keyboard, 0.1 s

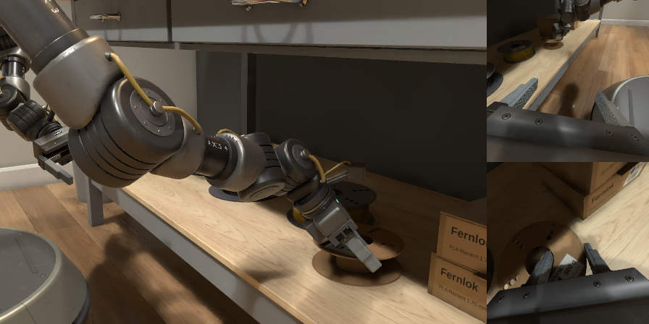R 209 357 769, 68 74 2, 4 0 -100, 60. L -324 266 1013, 79 38 -48, -59 25 -77, 110. Camera 404, 0 25 97, 100 0 0

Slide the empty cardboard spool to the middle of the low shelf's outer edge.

R> a17 s9 x3
